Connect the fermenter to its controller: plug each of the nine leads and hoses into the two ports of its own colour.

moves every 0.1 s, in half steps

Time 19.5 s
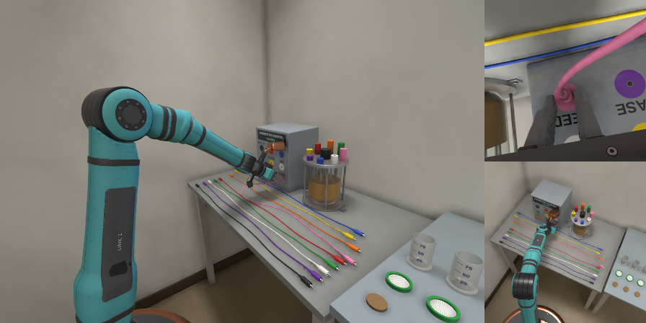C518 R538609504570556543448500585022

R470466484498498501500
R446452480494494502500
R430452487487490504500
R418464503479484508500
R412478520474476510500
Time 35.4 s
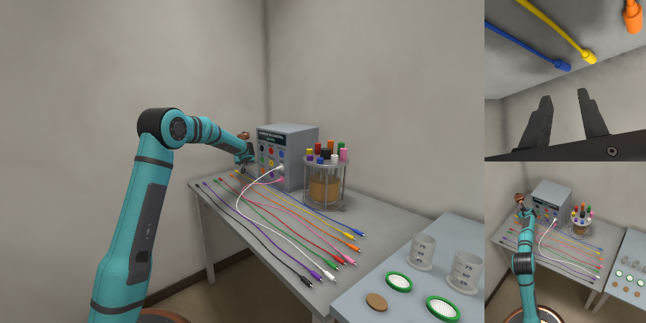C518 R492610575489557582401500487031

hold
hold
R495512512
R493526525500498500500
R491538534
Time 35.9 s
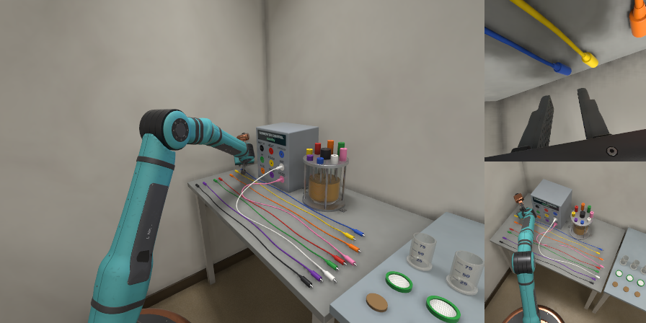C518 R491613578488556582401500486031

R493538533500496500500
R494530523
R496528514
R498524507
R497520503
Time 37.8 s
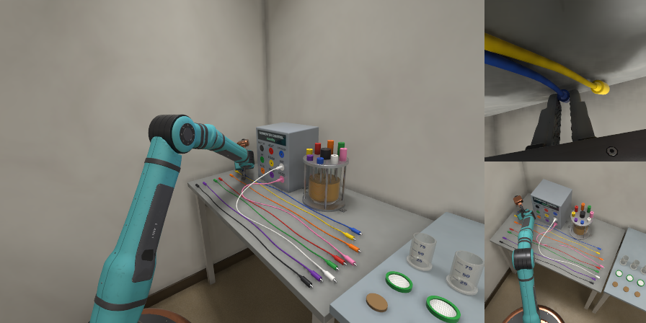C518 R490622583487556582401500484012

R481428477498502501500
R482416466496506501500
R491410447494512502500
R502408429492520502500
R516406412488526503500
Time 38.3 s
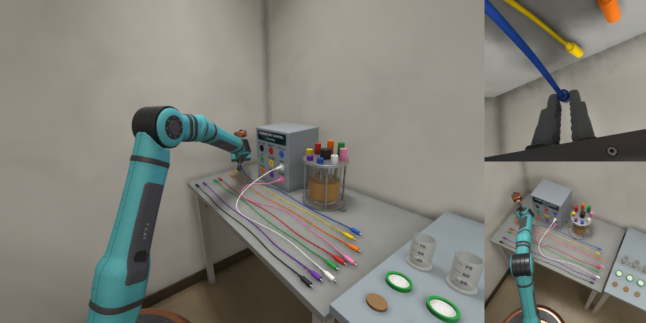C518 R487605574492558581400499491012

R522408404486532502500
R528410398488534501500
R531414393487538500500
R536420389489542499500
R540426388489544499500
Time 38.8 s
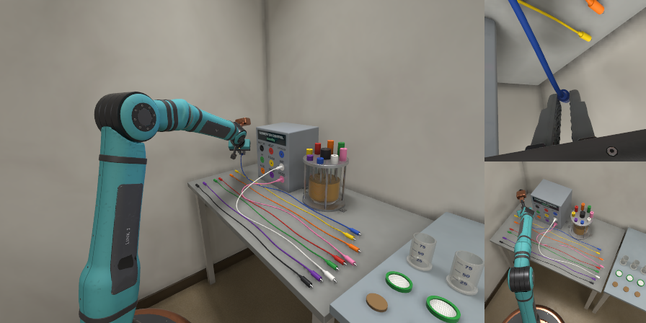C518 R493587554509565576401497514012

R544434387493546498500
R548440388494546495500
R549452390498548494500
R551460391500548494500
R554472392502546493500
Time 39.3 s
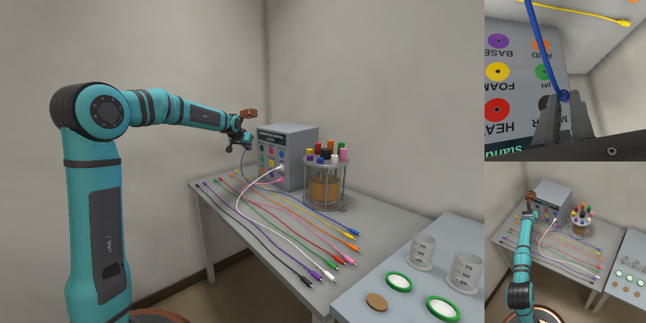C518 R504574527538567564414500551012

R558478393503546491500
R563490394505546490500
R563498396508546491500
R565508408510540491500
R565512424510534491500
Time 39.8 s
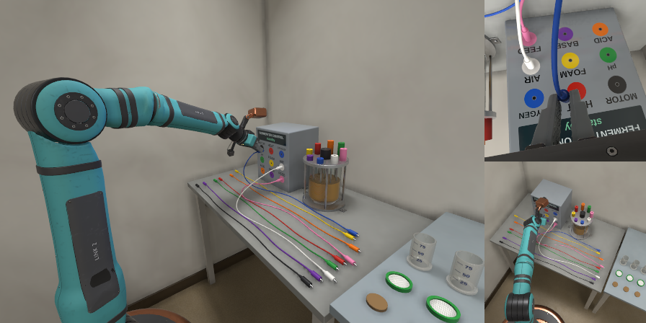C518 R517571503562561550436501577012

R566520456507526494500
R564522483503518497500
R558522506501510498500
R546518516
R527508513
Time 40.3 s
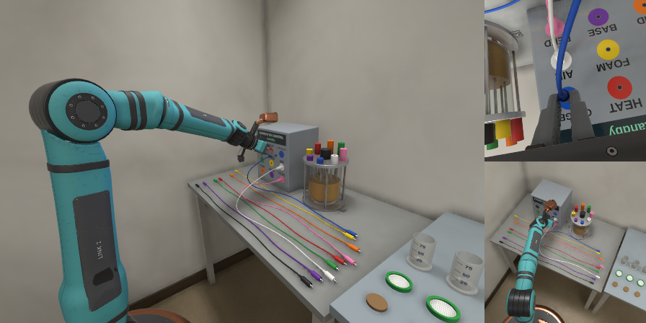C518 R531576499570557544447500585012

hold
hold
hold
hold
R499498498
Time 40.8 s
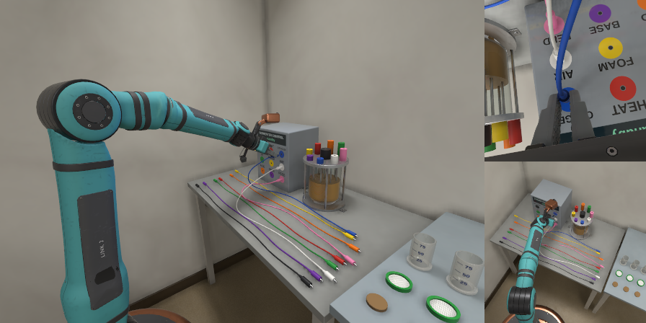C518 R532577500570557544447500585012

hold
hold
R502496499
R505496503
R509496503
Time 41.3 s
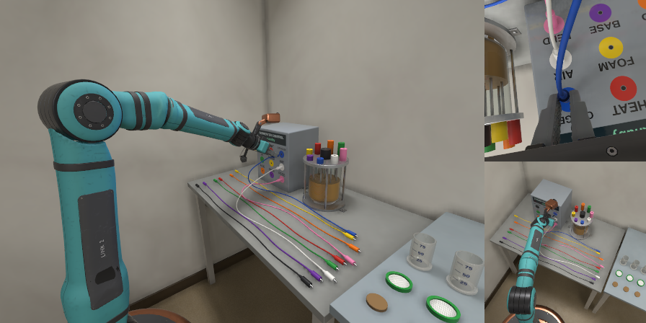C518 R533577501570557544447500585012

R512496505
R512496507
R512498507
R512498507497500497500
R512496507494500495500
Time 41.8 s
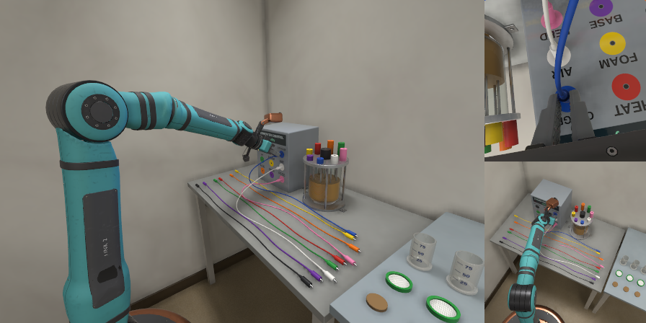C518 R536577503570557544447500585012

R515496508489500491500
R515496508483500486500
R515496510480500481500
R515496508480500481500
R512496507486500487500
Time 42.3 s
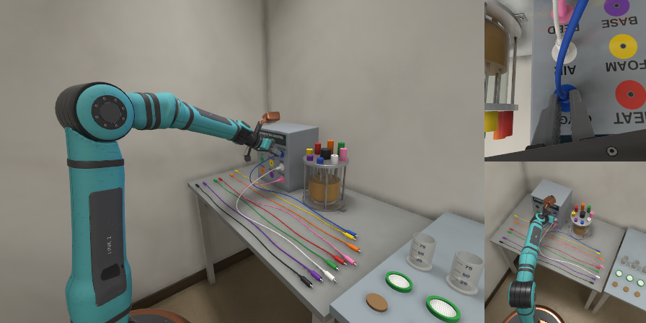C518 R537577504575556535448517584012

hold
hold
hold
hold
hold
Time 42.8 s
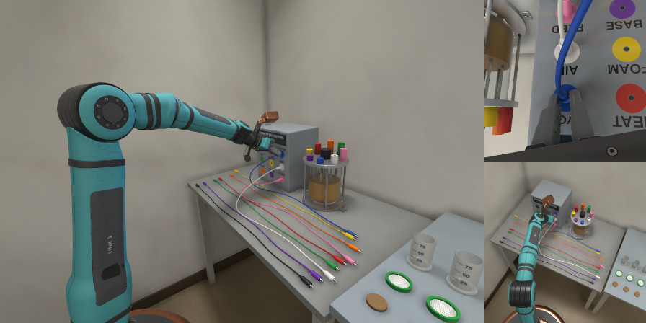C518 R537577504576556534448520583012

R515496508511500501500
R519496509518500505500
R519496509526500511500
R519496509528500510500
R519496509523500508500
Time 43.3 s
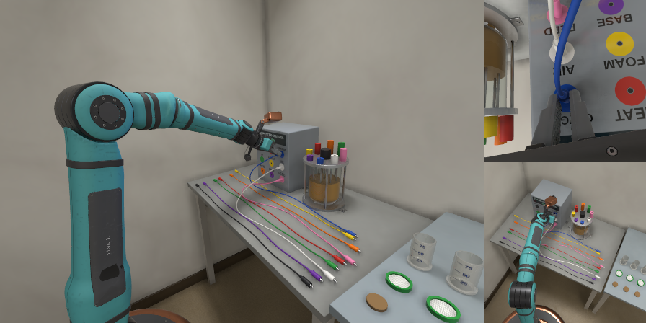C518 R537577504571558540447507585012

R517496509516500504500
R512496505
R507498502
R499498498503500497500
R496498495
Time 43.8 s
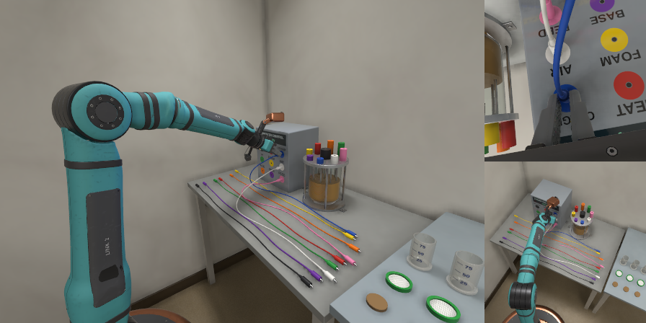C518 R538577504570557543447500585012

R494496495502500499500
R496496495500500500500
R496496495
hold
hold
R499496496
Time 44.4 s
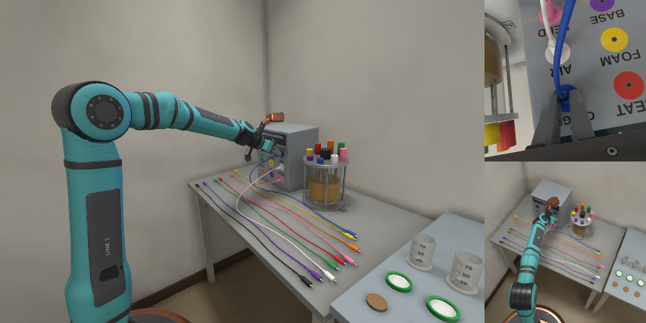C518 R538577504570556544447500585012

R501496498500500500510
hold
hold
R498498501
hold
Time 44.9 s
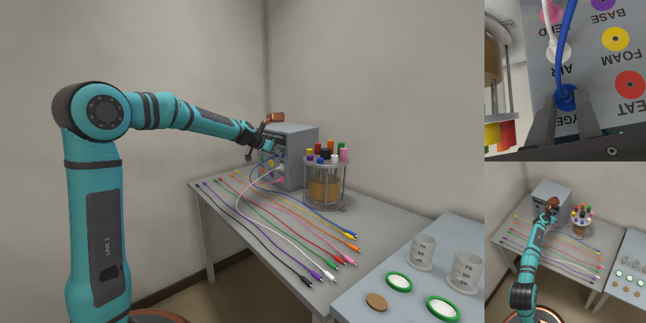C518 R538577504570557544447500585022

hold
hold
R486480487
R470466482
R444454479497494503500
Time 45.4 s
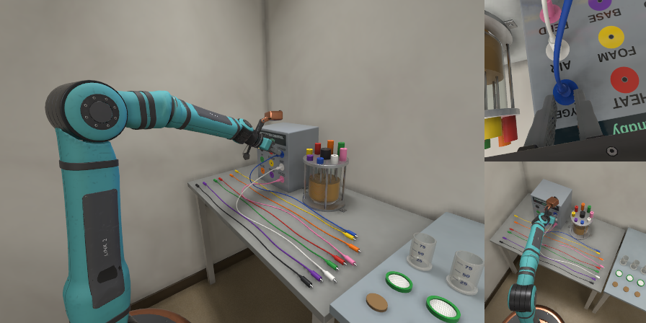C518 R535574502570557544447500585022

R427460486493486504500
R416476504490474507500
R411496518486464508500
R408510529486458508500
R409516531486456508500
